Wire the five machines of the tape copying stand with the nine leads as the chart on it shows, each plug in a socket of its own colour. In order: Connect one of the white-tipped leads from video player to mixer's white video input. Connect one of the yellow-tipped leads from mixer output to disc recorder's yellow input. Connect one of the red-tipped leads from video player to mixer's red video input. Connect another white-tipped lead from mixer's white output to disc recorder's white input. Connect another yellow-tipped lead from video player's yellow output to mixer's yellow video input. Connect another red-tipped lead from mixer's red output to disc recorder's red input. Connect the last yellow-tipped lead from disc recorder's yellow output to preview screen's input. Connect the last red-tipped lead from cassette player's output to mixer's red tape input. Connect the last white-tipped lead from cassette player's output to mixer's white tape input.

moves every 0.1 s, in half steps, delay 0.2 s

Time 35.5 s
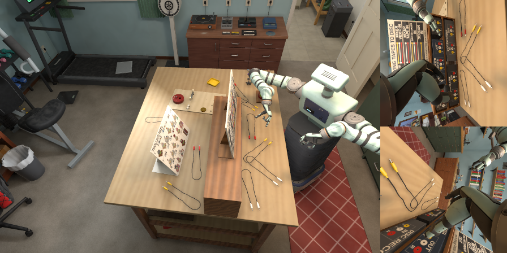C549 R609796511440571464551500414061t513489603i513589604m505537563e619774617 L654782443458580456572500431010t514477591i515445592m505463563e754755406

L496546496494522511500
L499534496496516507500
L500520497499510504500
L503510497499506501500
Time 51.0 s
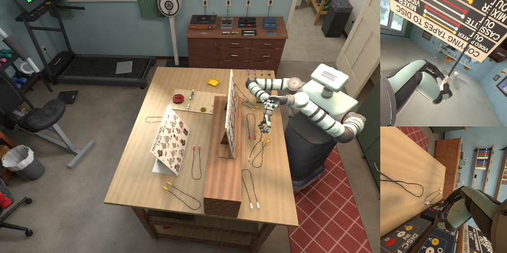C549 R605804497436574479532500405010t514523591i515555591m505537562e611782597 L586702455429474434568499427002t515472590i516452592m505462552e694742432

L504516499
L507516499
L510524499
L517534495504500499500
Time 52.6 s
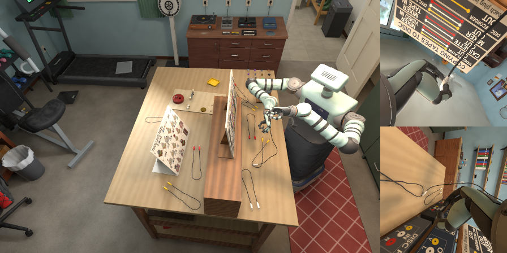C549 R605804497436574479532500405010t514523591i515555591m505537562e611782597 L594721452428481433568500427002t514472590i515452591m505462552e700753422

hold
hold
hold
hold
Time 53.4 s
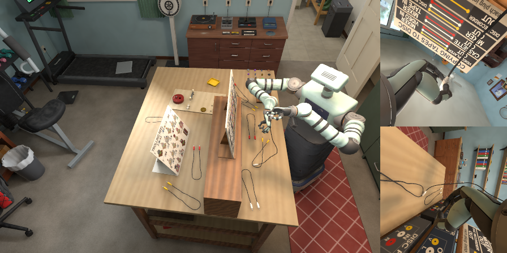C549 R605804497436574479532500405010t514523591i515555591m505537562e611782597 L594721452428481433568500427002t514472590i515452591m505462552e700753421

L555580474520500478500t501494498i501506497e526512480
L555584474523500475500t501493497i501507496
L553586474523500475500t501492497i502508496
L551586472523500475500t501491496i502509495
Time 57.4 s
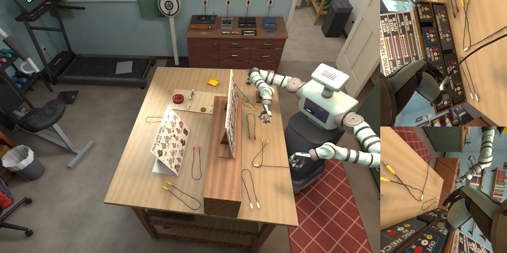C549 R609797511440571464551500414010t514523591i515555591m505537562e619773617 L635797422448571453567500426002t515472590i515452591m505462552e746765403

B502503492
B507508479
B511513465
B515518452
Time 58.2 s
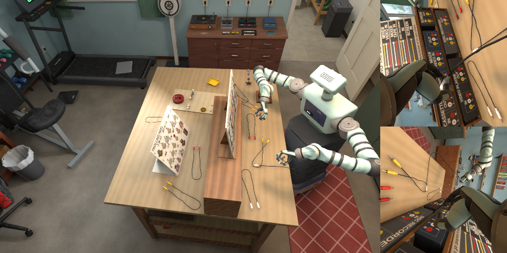C549 R603797521434571475535500406010t514523591i515555591m505537562e629774623 L613797429440571463553500415002t515472590i515452591m505462552e723765393

B521524434
B519522440
R507500501 B516519450
B512515461
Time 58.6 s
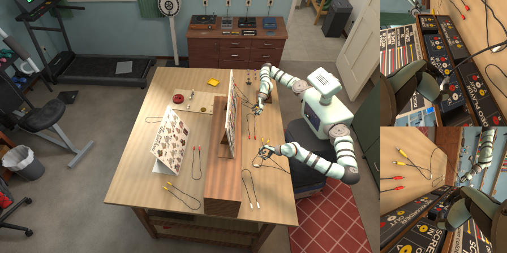C549 R598797535431571490515500401010t514523591i515555591m505537562e646773629 L588797442434571476534500406002t515472590i515452591m505462552e689765384

B508510475
B503504489
L508496506500500500500
hold
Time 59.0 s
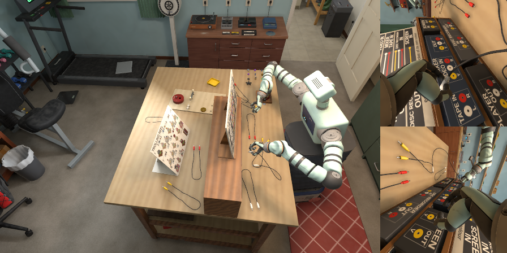C549 R597797541430571497505501400010t514523591i515555591m505537562e660771633 L578797450432571483524500403002t515472590i515452591m505462552e669764382

hold
L501502499
hold
hold
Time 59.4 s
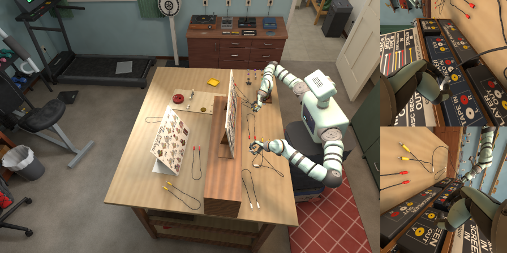C549 R598797542430571497505501400010t514523591i515555591m505537562e660771633 L578797451432571483524500403002t515472590i515452591m505462552e668764383

hold
R504498501
hold
R504504499500500500500 L504502501t499496499
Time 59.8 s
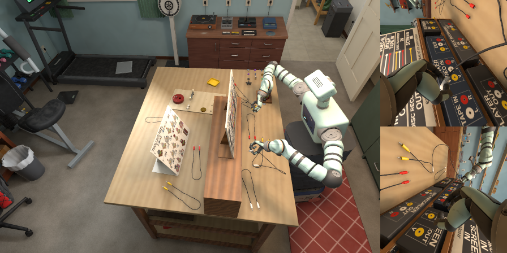C549 R598797542430571497505501400010t514523591i515555591m505537562e660771633 L578797451432571483524500403002t515472590i515452591m505462552e668764383

hold
hold
hold
hold
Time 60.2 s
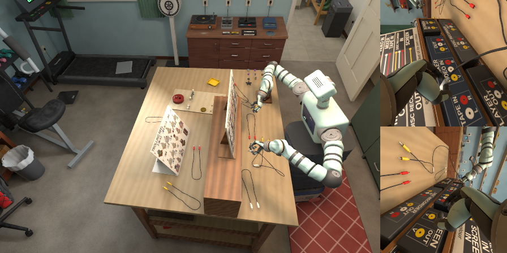C549 R598798542430572497505501400010t514523591i515555591m505537562e660772633 L578797451432571483524500403003t514472591i515452591m505462552e668764383

hold
hold
R504502490
R504508476500500500500
R502516456500500497500
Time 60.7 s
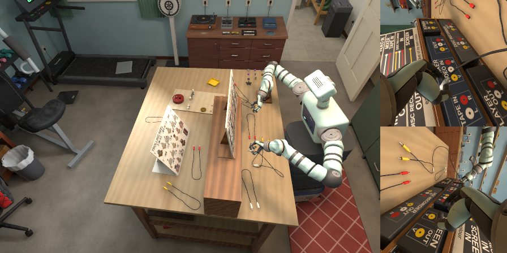C549 R598798542430572497505501400010t514523591i515555591m505537562e660772633 L578797451432571483524500403003t514473591i515452591m505462552e668764383

R502524436500498497500
R502528419500498497500
R502532408500498494500
R504534404500498494500
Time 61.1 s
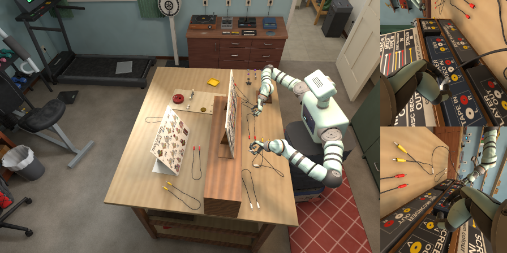C549 R598801532431573497506501400010t514523591i515555591m505537562e650777626 L578797451432571483524500403003t514473591i515452591m505462552e668764383

R504534404499498496500 Lt501495498
R505534405499498496500
R504534407500498494500
R502534405500498494500
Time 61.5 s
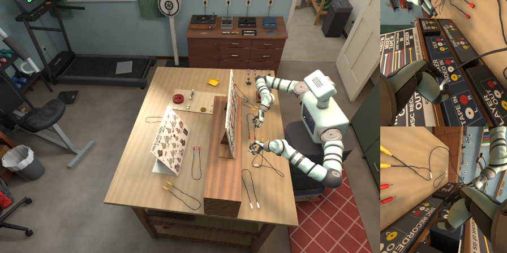C549 R597808512434575496507501400010t514523591i515555591m505537562e633785608 L578797451432571483524500403003t514472591i515452591m505462552e668764383

R504536407500498494500
R504536407500498494500
R504536407499498496500
R502534408499498496500
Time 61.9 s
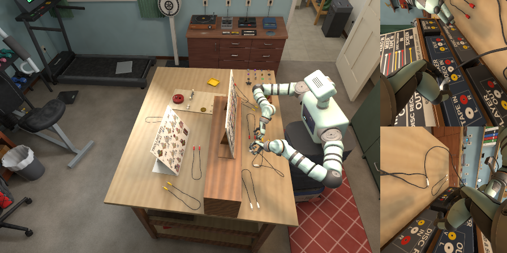C549 R596816491438578496508501400010t514523591i515555591m505537562e625791588 L578797451432571483524500403003t514472591i515452591m505462552e668764383

R502536411499498496500
R504538418499498496500
R504540429500498497500
R505546448500498497500
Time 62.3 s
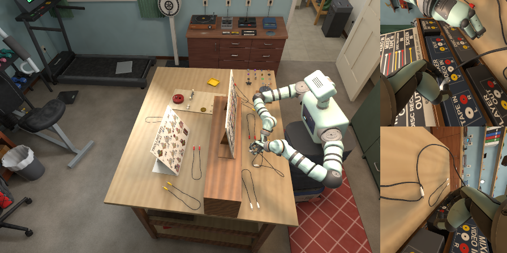C549 R596824469441581495509501400010t514523591i515555591m505537562e623796567 L578797451432571483524500403003t514472591i515452591m505462552e668764383

R505552468
R504554487
R503550500
R504536504
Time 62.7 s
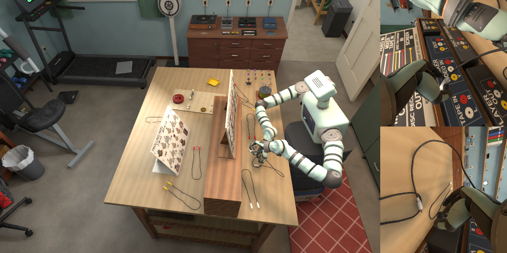C549 R596834457443582495510501401010t514523591i515555591m505537562e625801555 L578797451432571483524500403003t514472591i515452591m505462552e668764383

R507522504
R506510503
hold
R506502503
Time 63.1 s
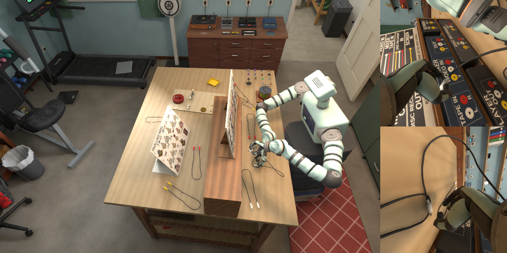C549 R596842456443582495510500401010t514523591i515555591m505537562e627806555 L578797451432571483524500403003t514472591i515452591m505462552e668764383

hold
hold
R507506504500504500500
R508512503500510500500
R508520503500514500500
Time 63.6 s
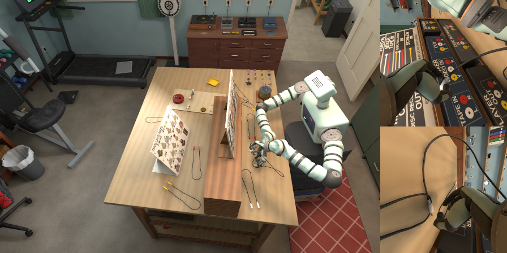C549 R595843456443582495510500400010t514523591i515555591m505537562e627806555 L578797451432571483524500403003t514472591i515452591m505462552e668764383

R508528503500516500500
R507530504500514500500
R507526504500508500500
R508520503
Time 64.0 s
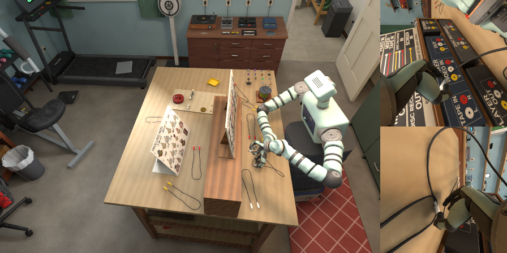C549 R596847457443582501499500400010t514523591i515555591m505537562e629810553 L578797451432571483524500403003t514472591i515452591m505462552e668764383

R507512501
R506506503
hold
hold
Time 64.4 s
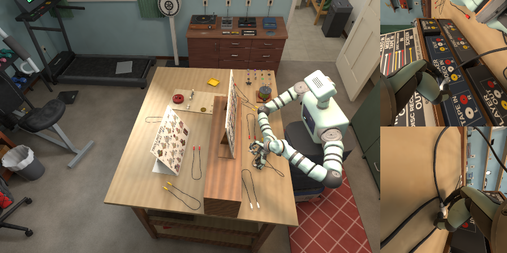C549 R596851457443582502496499400010t514523591i515555591m505537562e631813552 L578797451432571483524500403003t514472591i515452591m505462552e668764383

R506506503501500499500i499501501
hold
R506506503
hold
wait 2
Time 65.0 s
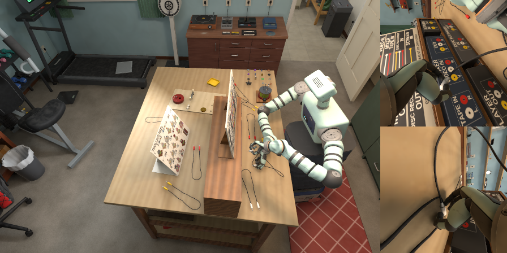C549 R596851457443582502496499400010t514523591i514555591m505537562e631814552 L578797451432571483524500403003t514472591i515452591m505462552e668764383

hold
R506508503
hold
R506508503
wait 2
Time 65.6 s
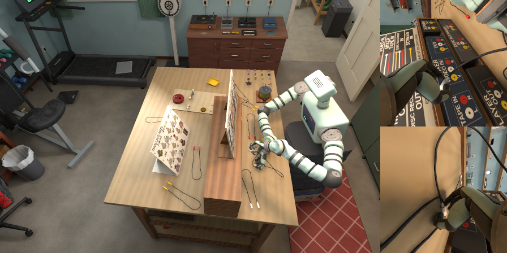C549 R596851457443582502496499400010t514523591i514555591m505537562e631814552 L578797451432571483524500403003t514472591i515452591m505462552e668764383

hold
hold
Ri499502502
hold
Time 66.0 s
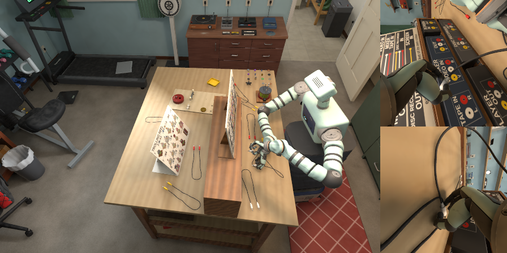C549 R596851457443582502496499400010t514523591i514555591m505537562e631814552 L578797451432571483524500403003t514472591i515452591m505462552e668764383

Lt501495498i501504498
R506510503
hold
hold
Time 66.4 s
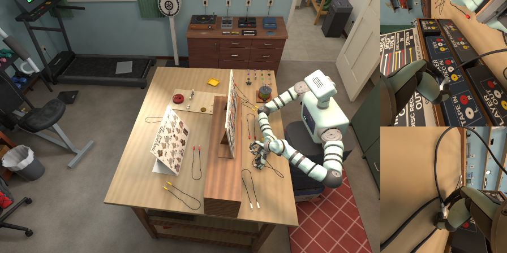C549 R596851457443582501496499400010t514523591i514555591m505537562e631814552 L578797451432571483524500403003t514472591i516452591m505462552e668764383

hold
R504512501
R504514501
hold
hold
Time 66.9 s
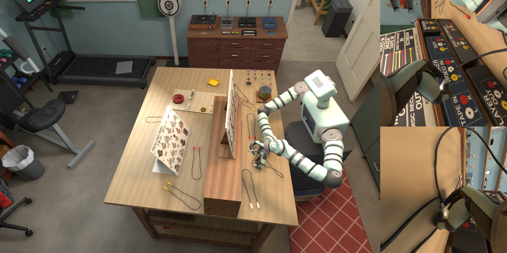C549 R596851457443582501496499400010t514523590i515555591m505537562e631814552 L578797451432571483524500403003t514472591i516452592m505462552e668764383

Rt501503500i500499501
Rt500505500i500496501
hold
Ri500496500
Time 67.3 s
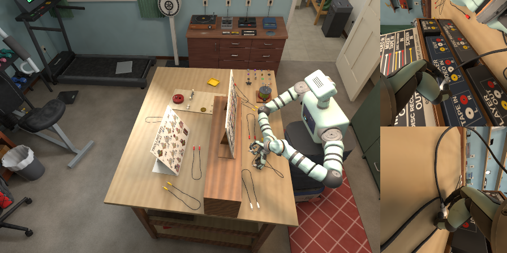C549 R596851457443582501496499400009t514524590i515554591m505537562e631814552 L578797451432571483524500403003t514472591i516452592m505462552e668764383

Ri500501500
Rt501501500
Rt501501500i500501501
Rt501502500i500501501
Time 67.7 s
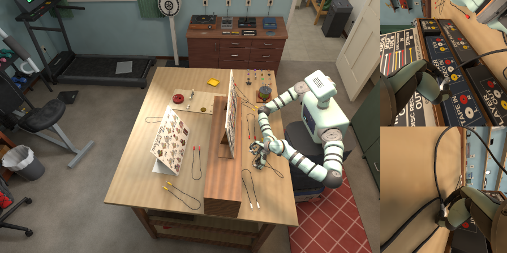C549 R596851456443582501496499400004t514528590i515553590m505536562e631814552 L578797451432571483524500403003t514472591i516452592m505462552e668764383

Ri500501501
Rt501502500
Ri500501502
Rt500502501
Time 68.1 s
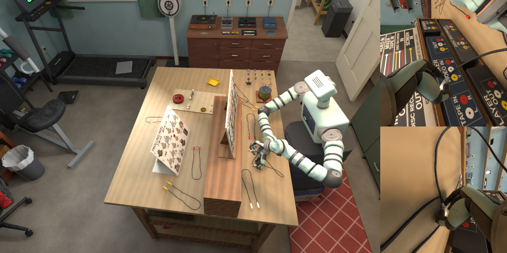C549 R596851457443582501496499400003t514530590i515555590m505537562e631814552 L578797451432571483524500403003t514472591i516452592m505462552e668764383

hold
Ri500501501
Rt501499500i500499501
Rt501503498i500496499m500500498
